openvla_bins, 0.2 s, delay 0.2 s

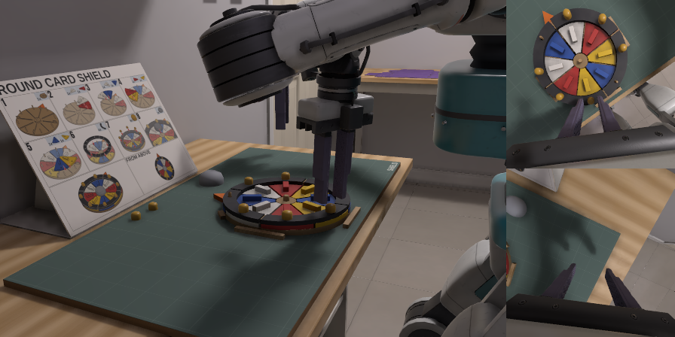R 76 -122 1275, 3 96 29, 17 -29 94, 71. L 133 42 841, -2 95 32, 81 -18 55, 33. Base. Camera 359, -2 -96 -29

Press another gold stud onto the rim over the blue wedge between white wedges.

128 128 128 128 128 128 142 95 122 131 126 122 125 66 128 128 128
